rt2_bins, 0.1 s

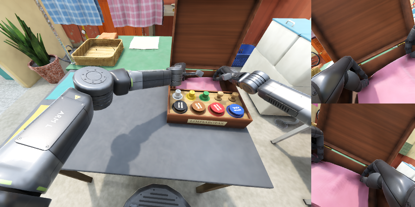R 708 -275 846, 39 27 -88, 92 -1 40, 0, tips 16 52 123, 15 66 125, 7 46 64, -10 43 56, -22 42 51. L 726 -102 846, 39 -27 -88, -91 2 -41, 0, tips 15 -31 125, 19 -44 123, 6 -45 63, -10 -43 56, -22 -42 51. Base. Head 5 42. Camera 144 5 1283, 64 7 -77, 9 -100 -1

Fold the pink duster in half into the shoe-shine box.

0 128 128 128 128 128 128 254 128 128 128 128 128 128 128 128 128 128 128 128 128 128 128 128 128 128 128 128 128 255 128 128 128 128 128 128 128 128 128 128 128 128 128 128 128 128 128 128 128 128
